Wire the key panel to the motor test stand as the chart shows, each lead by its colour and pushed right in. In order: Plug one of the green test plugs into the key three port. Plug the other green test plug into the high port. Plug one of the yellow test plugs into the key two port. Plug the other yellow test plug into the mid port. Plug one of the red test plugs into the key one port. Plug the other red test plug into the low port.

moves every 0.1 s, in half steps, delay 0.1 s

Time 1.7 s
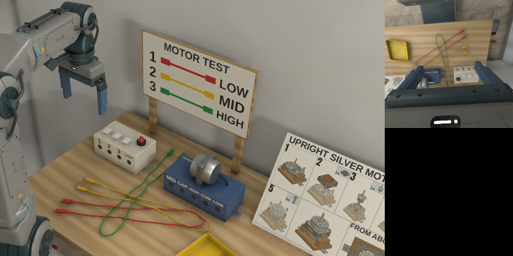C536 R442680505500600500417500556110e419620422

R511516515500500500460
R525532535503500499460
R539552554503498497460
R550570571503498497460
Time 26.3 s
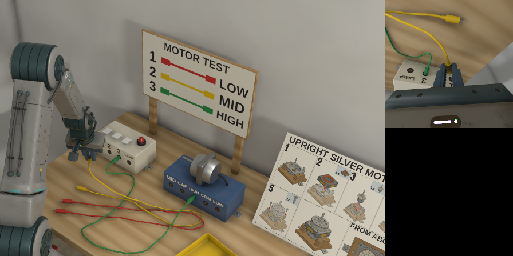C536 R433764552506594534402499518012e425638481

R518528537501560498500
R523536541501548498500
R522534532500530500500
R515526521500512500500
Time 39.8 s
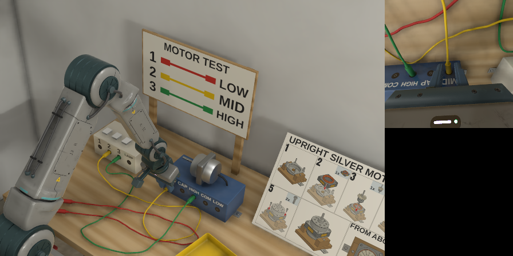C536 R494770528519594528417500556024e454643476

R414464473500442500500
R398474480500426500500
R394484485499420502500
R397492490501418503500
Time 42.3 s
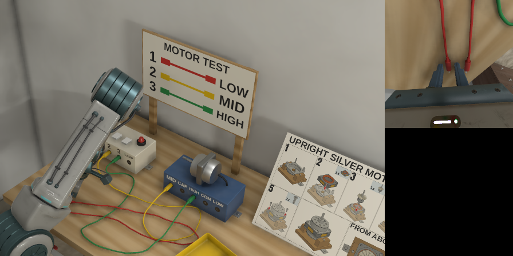C536 R418780518466594504489500401024e468652478

hold
R500500500
R500500500500500500477
hold
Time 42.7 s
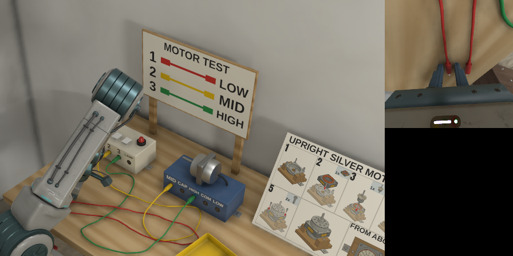C536 R418781518466594504489500401024e467653479

hold
hold
hold
hold
R500480500
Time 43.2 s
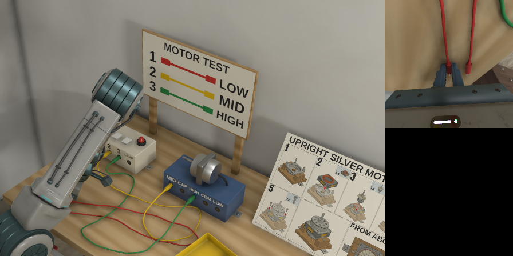C536 R418781518466594504489500401012e467653479

R501456503500506500500
R502434516502526501500
R504428534502546501500
R506442545499562502500
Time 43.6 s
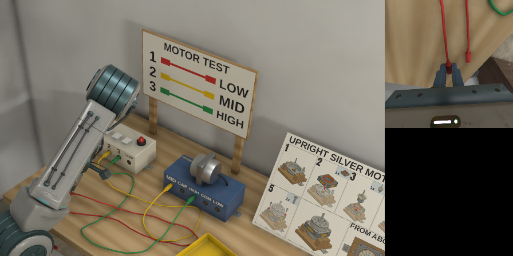C536 R419771521467594509476501403012e466647473

R506464552499572502500
R508480552500574500500
R506488552501574498500
R506492552501574498500
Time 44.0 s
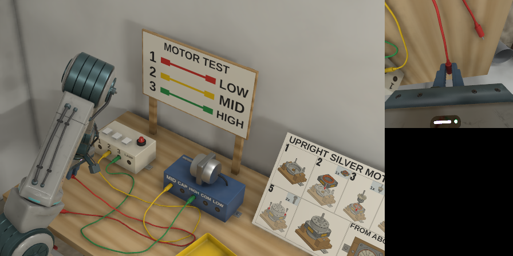C536 R420764531475594524430500428012e454638469

R508496552500574500500
R508498550500572500500
R508500550501572498500
R509502553501574498500e391508533
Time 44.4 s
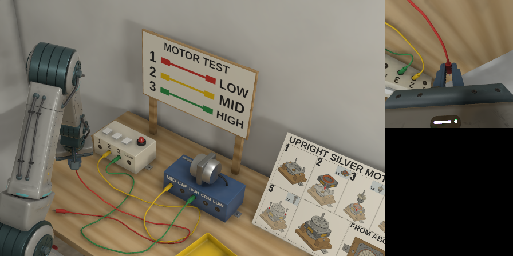C536 R422763542491594533403499475012e435635475

R510506557501574498500e391520537
R515512560499574497500
R518518565499572497500
R520526566501562498500
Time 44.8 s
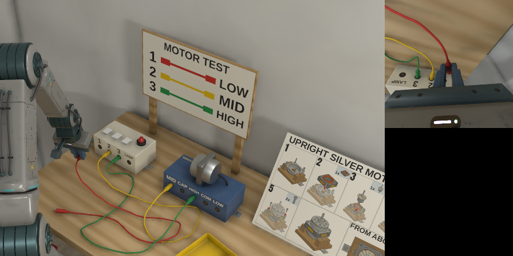C536 R424765555510594533405499530012e412639482

R524536561501548498500
R523534545501530498500
R517528528
R511516511500504500500
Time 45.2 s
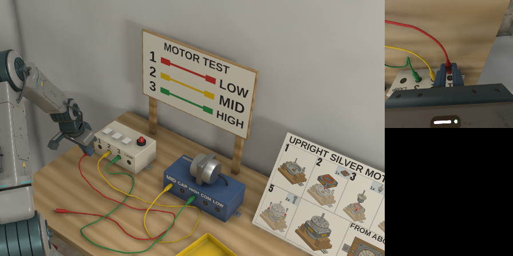C536 R429771567520594528418500558012e399651493

hold
hold
R500500500
hold
R503500503
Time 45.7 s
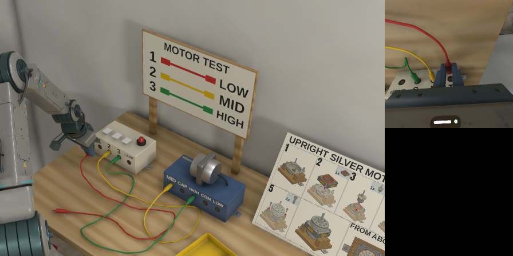C536 R430773568520594528419500559012e399653495

R506500507
R507502509502498501500
R505502510
R505500508
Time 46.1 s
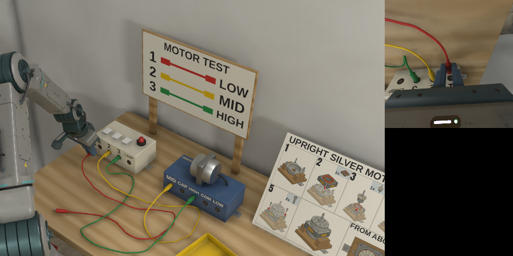C536 R431773569520594528419500558012e400654496

R507498509
R507500509
R507500509
R507500509
